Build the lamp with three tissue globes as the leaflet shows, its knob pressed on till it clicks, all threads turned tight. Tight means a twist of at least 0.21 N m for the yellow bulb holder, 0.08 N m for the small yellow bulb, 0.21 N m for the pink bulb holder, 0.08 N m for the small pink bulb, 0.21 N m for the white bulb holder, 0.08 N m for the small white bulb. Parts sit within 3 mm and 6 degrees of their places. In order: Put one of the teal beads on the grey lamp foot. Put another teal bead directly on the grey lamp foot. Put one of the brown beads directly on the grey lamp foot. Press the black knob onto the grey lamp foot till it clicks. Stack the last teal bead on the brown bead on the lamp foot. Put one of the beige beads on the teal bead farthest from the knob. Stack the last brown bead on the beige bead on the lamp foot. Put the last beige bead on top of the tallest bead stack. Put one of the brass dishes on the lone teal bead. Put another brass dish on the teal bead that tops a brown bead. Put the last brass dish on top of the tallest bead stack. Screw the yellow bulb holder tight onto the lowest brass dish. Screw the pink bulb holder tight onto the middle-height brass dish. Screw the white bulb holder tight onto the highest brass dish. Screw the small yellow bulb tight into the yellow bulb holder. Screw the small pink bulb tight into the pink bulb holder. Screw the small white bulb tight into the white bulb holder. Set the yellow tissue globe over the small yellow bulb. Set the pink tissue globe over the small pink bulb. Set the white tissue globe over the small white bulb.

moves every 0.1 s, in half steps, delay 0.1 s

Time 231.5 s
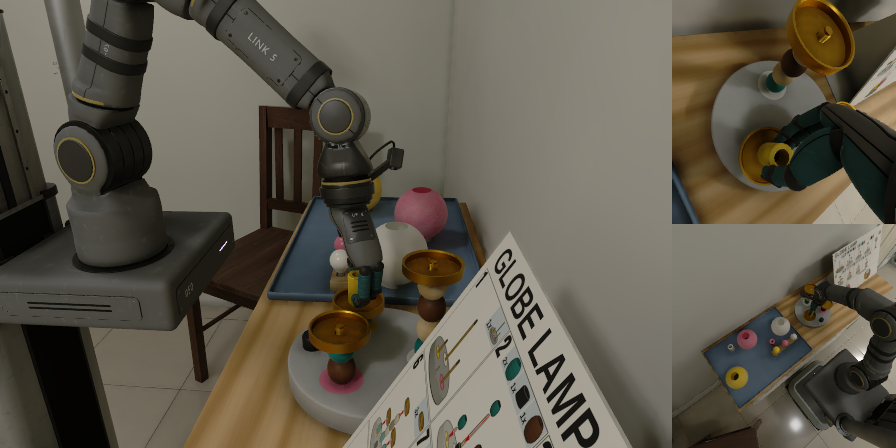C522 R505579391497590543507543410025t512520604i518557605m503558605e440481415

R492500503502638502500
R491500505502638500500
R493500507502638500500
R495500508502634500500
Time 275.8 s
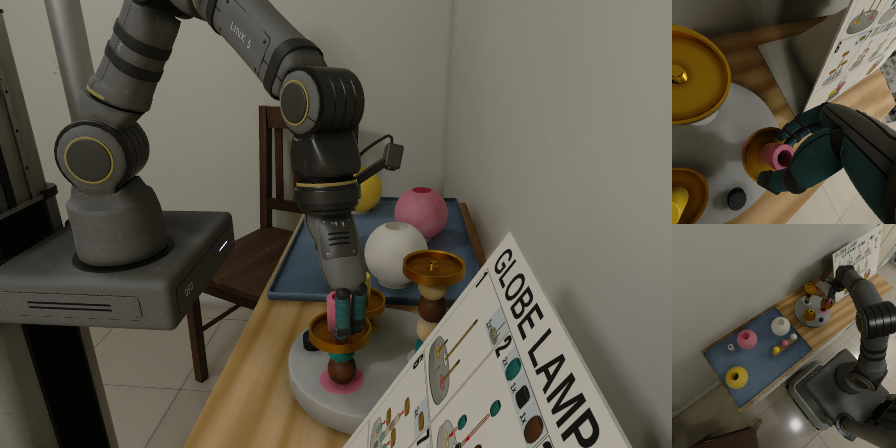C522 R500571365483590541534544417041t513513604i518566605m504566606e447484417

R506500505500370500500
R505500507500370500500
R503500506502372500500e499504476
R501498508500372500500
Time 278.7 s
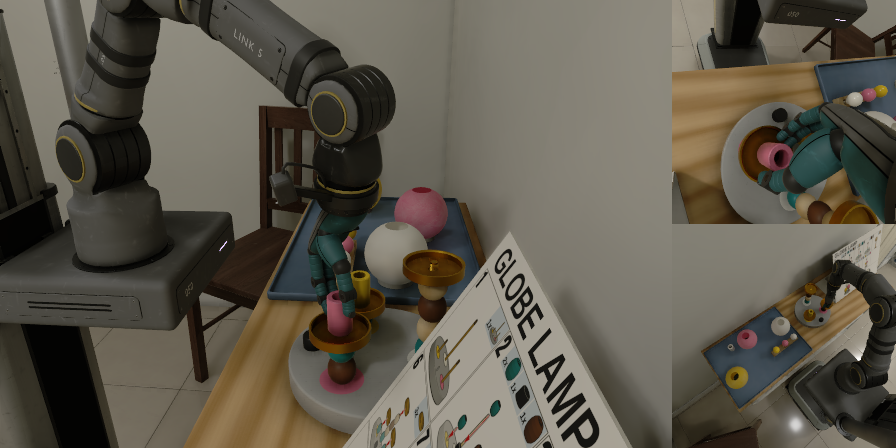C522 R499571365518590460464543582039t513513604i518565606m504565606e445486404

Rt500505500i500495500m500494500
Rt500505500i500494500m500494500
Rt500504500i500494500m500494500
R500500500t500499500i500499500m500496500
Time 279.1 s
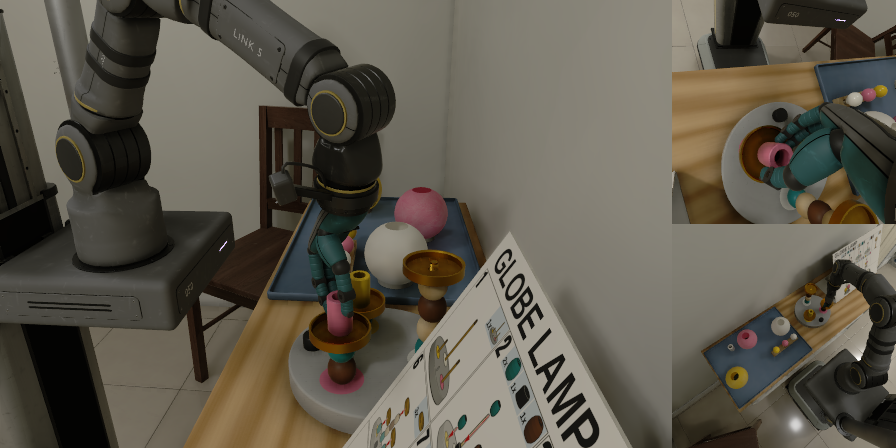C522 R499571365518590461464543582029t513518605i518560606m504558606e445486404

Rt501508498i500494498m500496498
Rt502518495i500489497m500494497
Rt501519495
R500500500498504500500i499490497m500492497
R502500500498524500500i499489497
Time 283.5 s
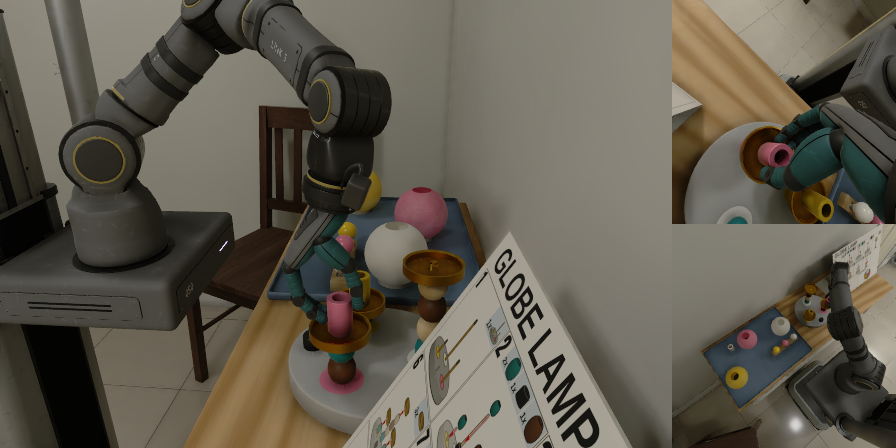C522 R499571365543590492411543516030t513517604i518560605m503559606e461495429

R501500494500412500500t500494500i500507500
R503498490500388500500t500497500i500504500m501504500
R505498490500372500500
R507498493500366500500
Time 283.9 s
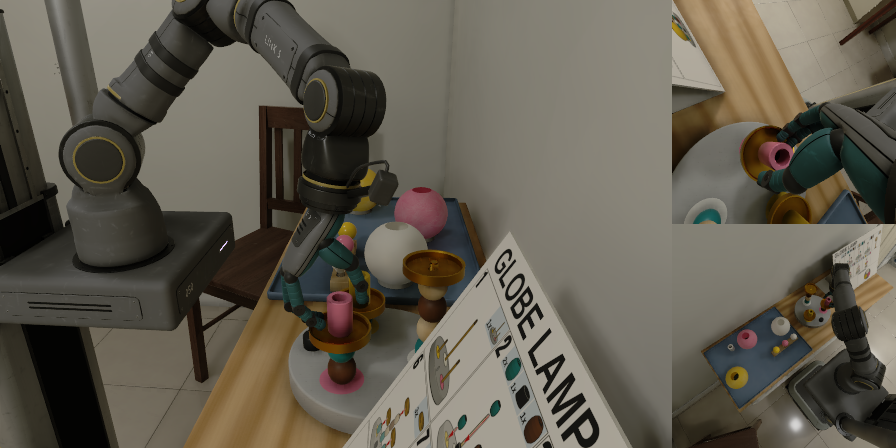C522 R499571365542590512414544475041t513512604i518566605m503566606e458492428

R509500495498364500500
R509500495498366500500
R510500497500366500500
R510498499500366500500
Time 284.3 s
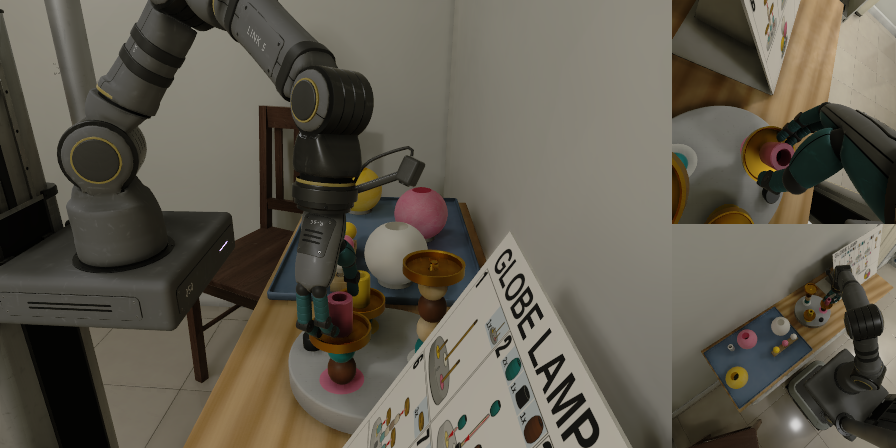C522 R500571364519590539460543419041t513512604i518566605m504566606e452487424

R510498501500366500500
R508498503500366500500
R508500505500366500500
R506500505500364498500
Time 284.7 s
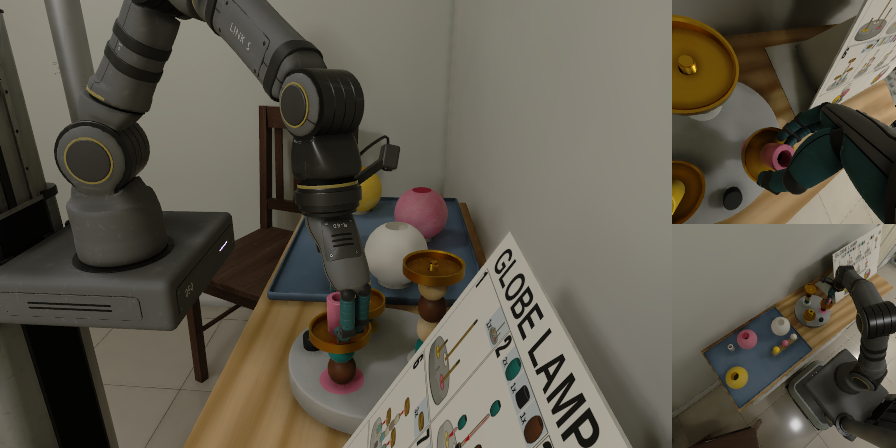C522 R500571365480590539541544420041t513512604i518566605m504566606e447484416

R505500507500364498500
R503498506500364500500
R501498508500366500500
R499500508500366500500
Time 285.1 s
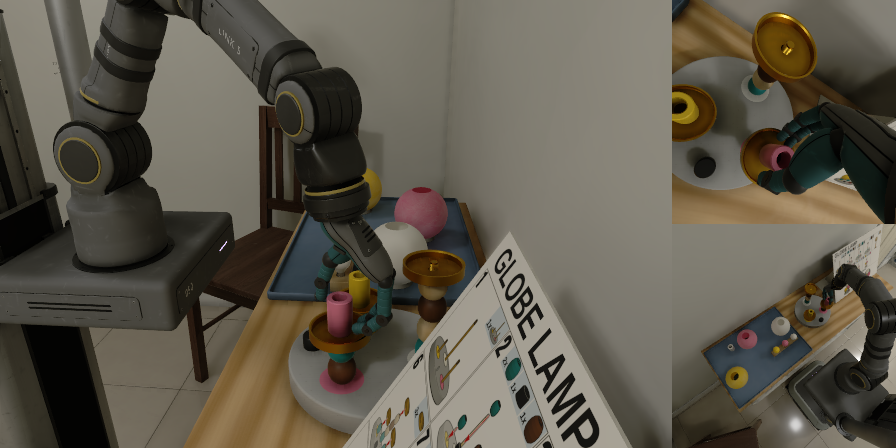C522 R500571365459590515584543468041t513512604i518566605m504566606e445484412

R497500508500366500500
R495500508500364500500e506506485
R493500505500364500500
R493500505500364500500
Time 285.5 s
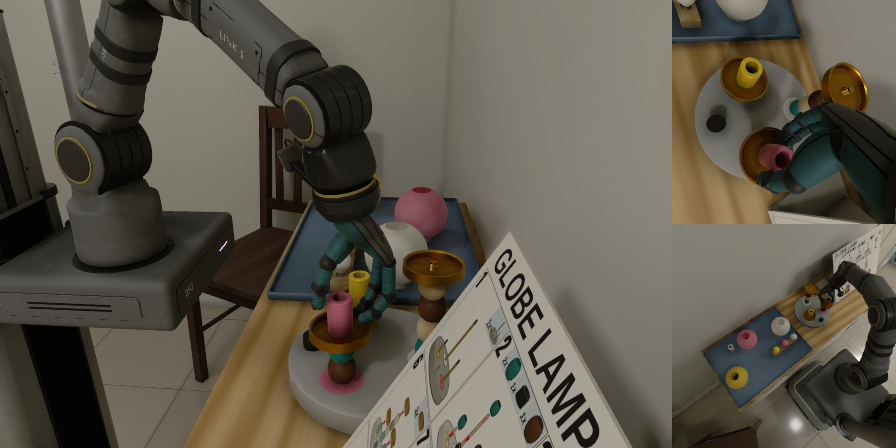C522 R500571365461590480580544541041t513512604i518566605m504566606e445485407

R492500503500366500500
R492500501500366500500
R492500499500366502500
R492500497500368502500
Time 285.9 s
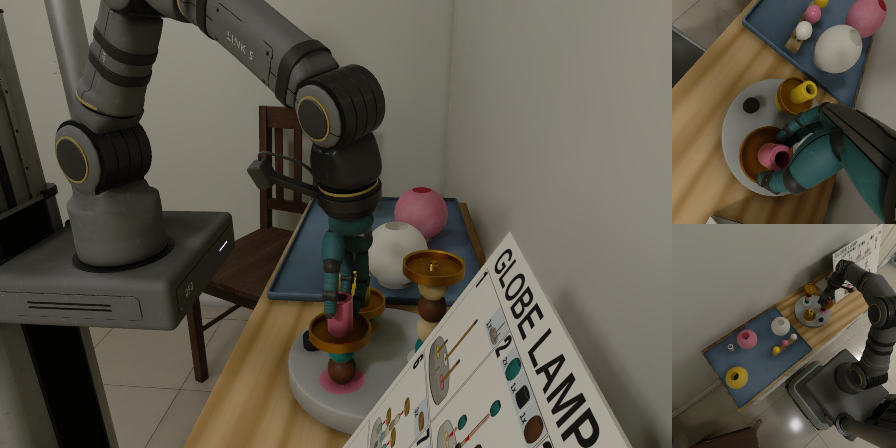C522 R499571365489590458523544587041t513512604i518566605m504566606e445486405

R492498495500376502500
R494498495500394500500
R498500498500430500500
hold
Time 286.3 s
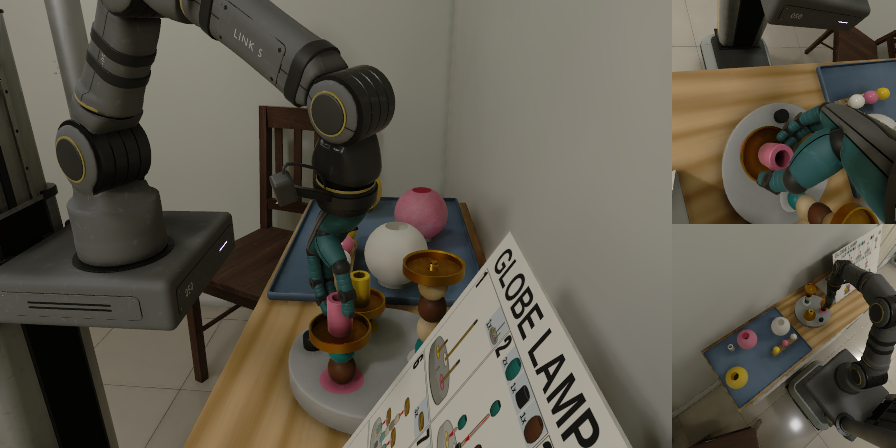C522 R499571365521590462456544578041t513512604i518566605m504566606e445486404

R500500500
hold
hold
R500500498500500500500t500506500i500495500m500494500
hold
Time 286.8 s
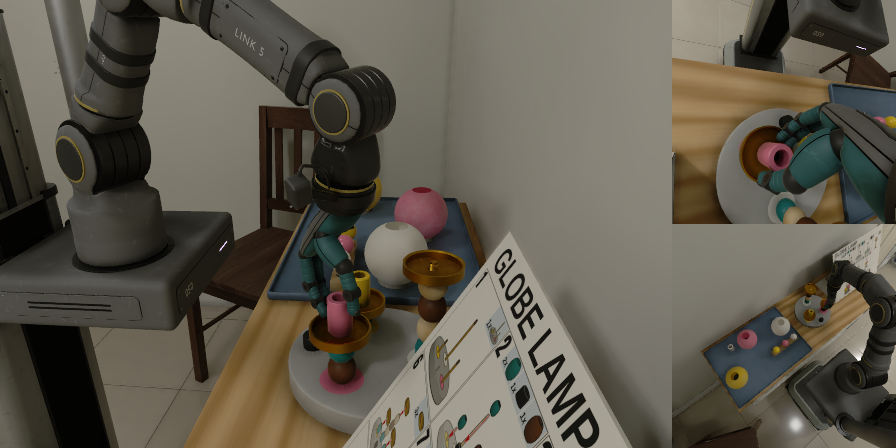C522 R499571365527590465445544571040t513513604i518566605m504566606e444486404

Rt500506500i500495500m500494500
Rt500504500i500495500m500494500
Rt500499500i500495500m500494500
Rt500501500i500499500m500499500
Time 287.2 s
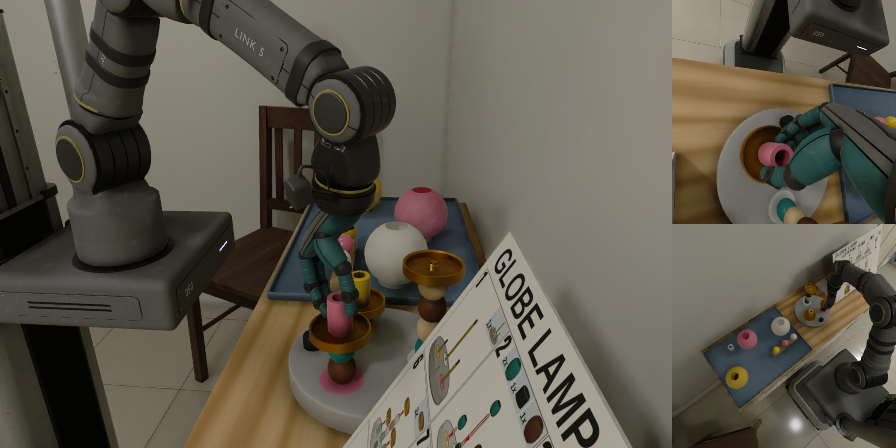C522 R499571365527590466445544571029t513518605i518559606m504558606e445486404

Rt501514497i500493498m500496498
Rt502527491i499485495m500492496
Rt503533487i499480493m500488495
R500500500500504500500
R502498502500526500500i500480493m501486495
R504498502498552500500
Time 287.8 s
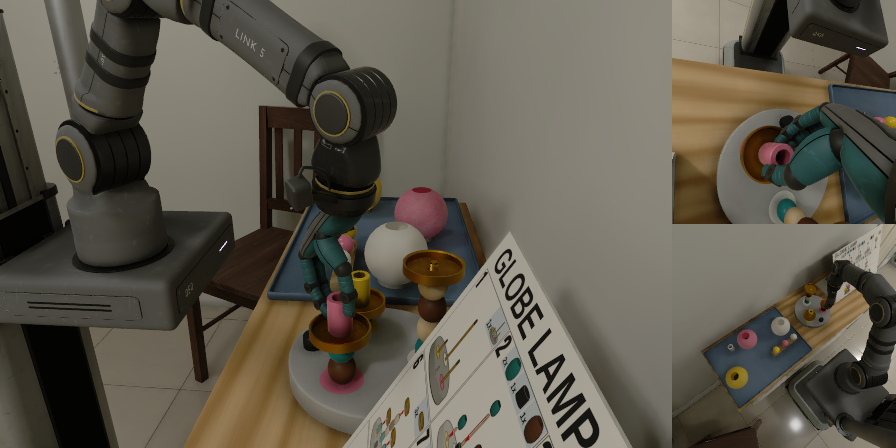C522 R499572365526590466446543572025t513521604i517558605m503559605e445486404

R506500503498586498500
R508500503498612498500
R508500501498626498500
R508500499498630500500
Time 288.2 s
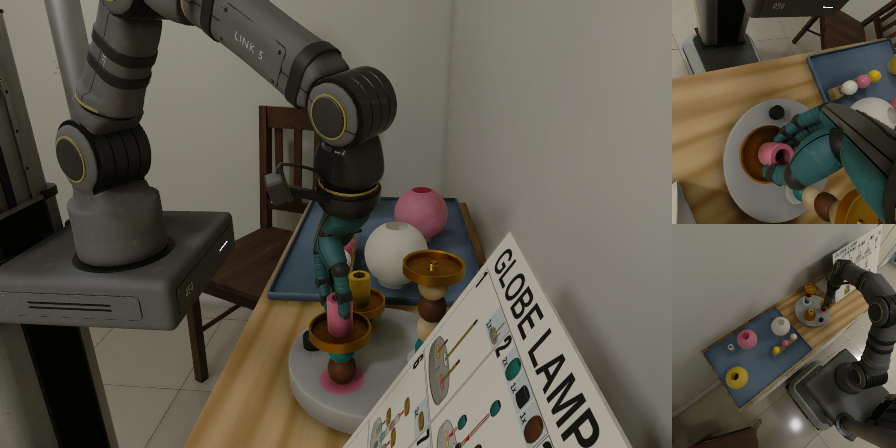C522 R499572365508590458482543589025t512521604i519557605m503559605e445486404

R508500497498632500500
R509500495498632500500
R507500495496632502500
R507498493498632502500
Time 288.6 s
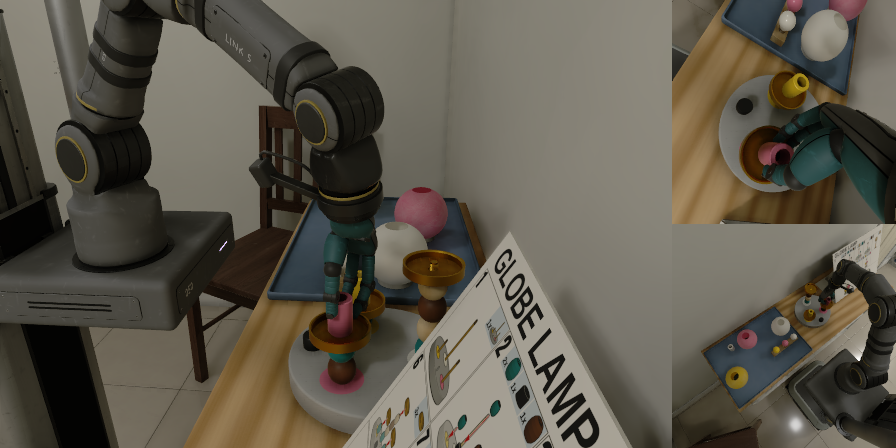C522 R500572365472591468560542568024t512521604i519557605m504559605e445485406

R505498492498632502500e501494528
R503500490498632502500
R501500490498632502500t505531488
R499498490500632502500
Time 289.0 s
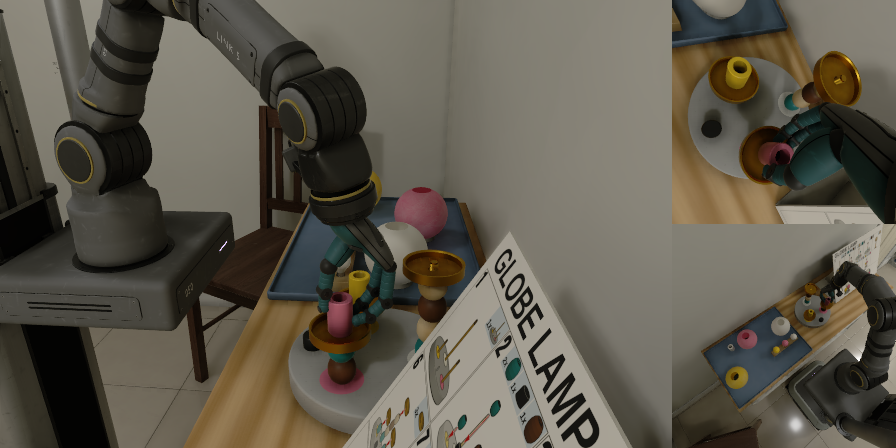C522 R500572365458590495590543512024t512521604i519557605m504559606e445485409

R497498490500632502500
R497500492500632504500
R495500493500634502500
R493500493502634502500
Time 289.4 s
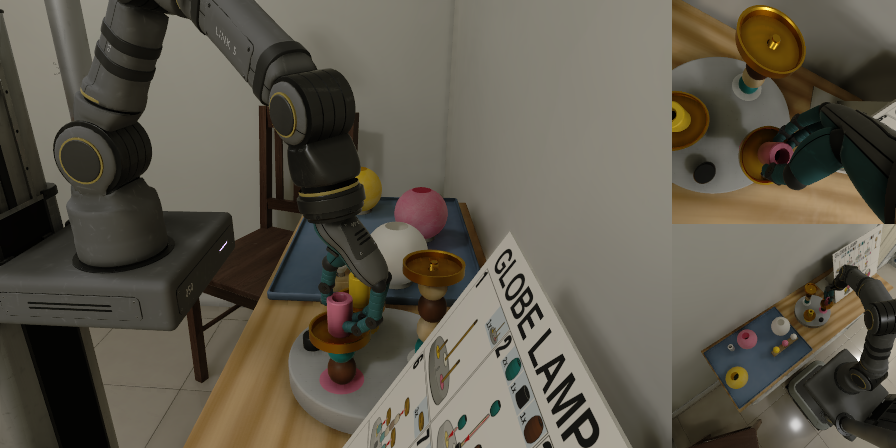C522 R500572364470591530564543436024t513521604i520557605m503558605e446484415

R492498495502634502500e524510537
R492498497504630502500e530514537
R492498499502620502500
R492498499502610500500
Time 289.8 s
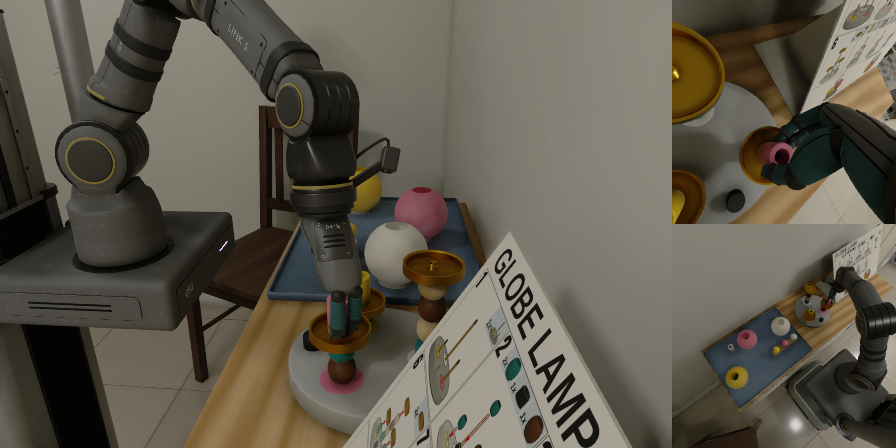C522 R500572364498590543506543410024t513521604i520557605m503558606e448485420

R494500501502594500500
R494500501504582500500
R494500501504570500500t508531487m500485494
R496498502504560498500
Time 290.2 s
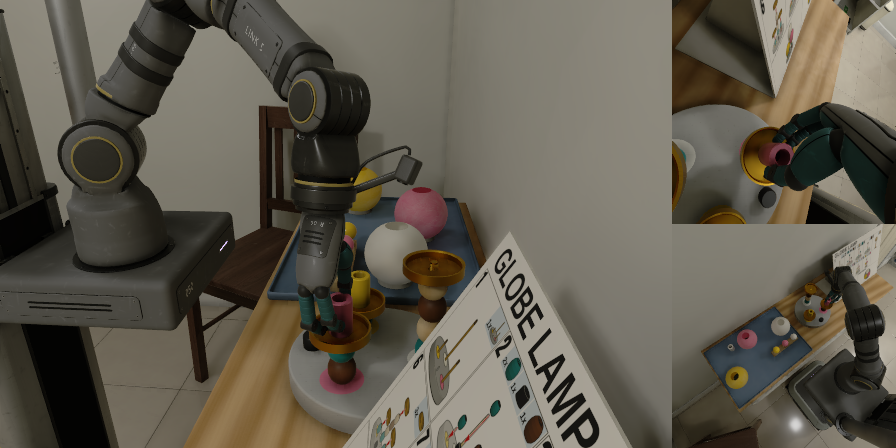C522 R499572364525591534449542425024t509521604i520556605m504559606e454488426

R496498502504552498500
R496498502504542498500
R496498500504528500500t513531487i496480492
hold
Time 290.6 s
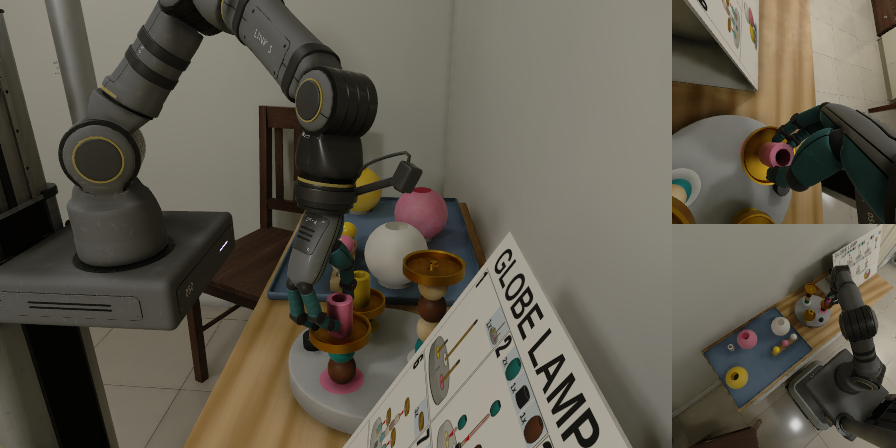C522 R499572364534591525429542443023t507522604i521556605m503558605e455490427

hold
R498498498504502498500t515531486
hold
Rt513525491i497484494m501489496
Rt505509499i498495499m500496499
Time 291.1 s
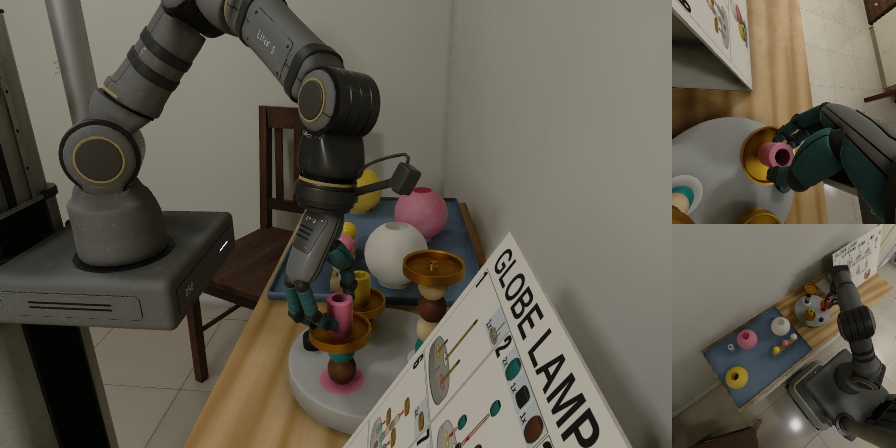C522 R499572364534591524427542445023t507521603i520556605m503558605e456490427

Rt500499500i500501500m500501500
Rt500499500i500501500m500502500
Rt501499500i500502500m500503500
R500500500t501499500i500502500m500503500
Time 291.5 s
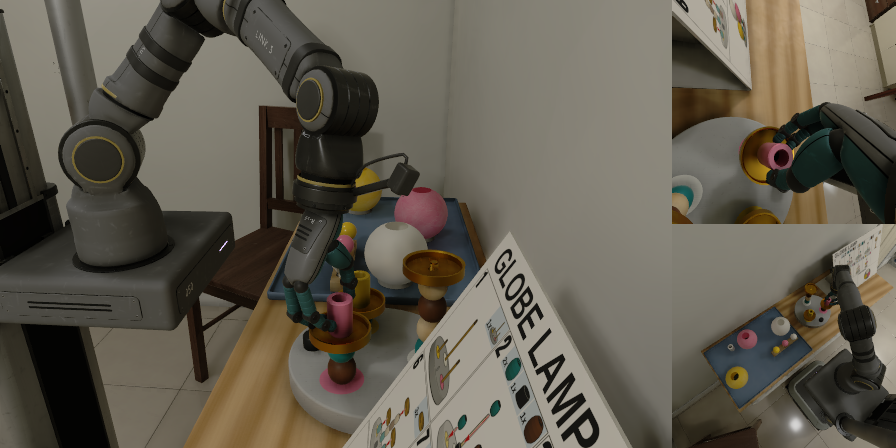C522 R499572364535590525427543446028t506518604i520558605m503560605e456490427

R498496498t502495500i500506500m500506500
R493482493t505492500i499508500m500506500
R485460488500498500500t506492500i498506500
R476434481500490502500t504497500
